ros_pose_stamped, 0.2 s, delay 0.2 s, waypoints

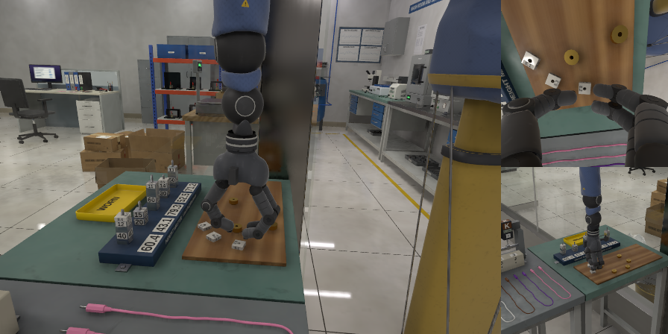R 59 -783 46, 0 -1 -100, 41 91 -1, 24, tips 0 -24 159, 15 22 160, -15 22 160. Base. Camera 629 -837 373, -94 12 -31, 12 99 3
pose: {position: {x: 0.0587, y: -0.7831, z: 0.0461}, orientation: {x: 0.208, y: 0.978, z: -0.003, w: 0.002}}
gripper: {position: 0.0236}
thumb: {thumb_x: 0.0000, thumb_y: -0.0237, thumb_z: 0.1587}
index: {index_x: 0.0152, index_y: 0.0224, index_z: 0.1599}
middle: {middle_x: -0.0152, middle_y: 0.0224, middle_z: 0.1598}
base: {forward: 0.0000, left: 0.0000, turn_left: 0.000}

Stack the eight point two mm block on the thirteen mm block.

pose: {position: {x: 0.0586, y: -0.7820, z: 0.0359}, orientation: {x: 0.208, y: 0.978, z: -0.003, w: 0.002}}
gripper: {position: 0.0233}
thumb: {thumb_x: 0.0000, thumb_y: -0.0236, thumb_z: 0.1587}
index: {index_x: 0.0152, index_y: 0.0222, index_z: 0.1597}
middle: {middle_x: -0.0152, middle_y: 0.0222, middle_z: 0.1597}
base: {forward: 0.0001, left: 0.0002, turn_left: 0.001}
